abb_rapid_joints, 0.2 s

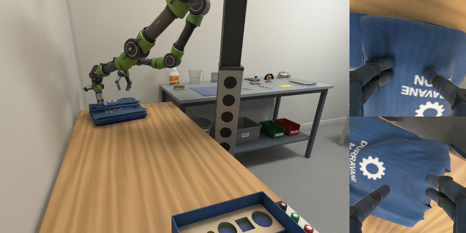R joints 12 23 73 -128 85 -67, 628 -216 952, -3 26 -97, -52 -83 -21, 52, tips 0 -35 145, 12 33 147, -12 33 147. L joints -16 44 28 39 -39 124, 717 -18 887, 4 -7 -100, 65 -75 8, 44, tips 0 31 145, 12 -30 147, -12 -30 146. Torso joints 748. Base. Camera -36 1163 1284, 18 -92 -35, -98 -19 0
T_ROB_R: MoveAbsJ [12.2,22.8,72.9,-128.3,84.5,-67.3], vmax, fine, tool0;
T_ROB_R: g_MoveTo 51.6;
T_ROB_R: Set_thumb [0.0,-35.2,145.4];
T_ROB_R: Set_index [11.5,33.5,146.7];
T_ROB_R: Set_middle [-11.5,33.4,146.6];
T_ROB_L: MoveAbsJ [-16.2,44.2,27.7,38.7,-38.9,124.0], vmax, fine, tool0;
T_ROB_L: g_MoveTo 44.2;
T_ROB_L: Set_thumb [0.0,31.4,145.3];
T_ROB_L: Set_index [11.5,-29.8,146.5];
T_ROB_L: Set_middle [-11.5,-29.9,146.4];
Set_torso [747.5];
Set_base [0.0,0.0,0.0];

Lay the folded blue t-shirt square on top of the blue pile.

T_ROB_R: MoveAbsJ [10.1,20.4,77.2,-130.5,83.0,-62.9], vmax, fine, tool0;
T_ROB_R: g_MoveTo 78.1;
T_ROB_R: Set_thumb [0.0,-48.2,145.2];
T_ROB_R: Set_index [11.5,46.7,146.5];
T_ROB_R: Set_middle [-11.5,47.5,146.5];
T_ROB_L: MoveAbsJ [-16.2,44.2,27.6,38.9,-38.8,123.7], vmax, fine, tool0;
T_ROB_L: g_MoveTo 44.1;
T_ROB_L: Set_thumb [0.0,31.2,145.3];
T_ROB_L: Set_index [11.5,-29.5,146.6];
T_ROB_L: Set_middle [-11.5,-30.5,146.5];
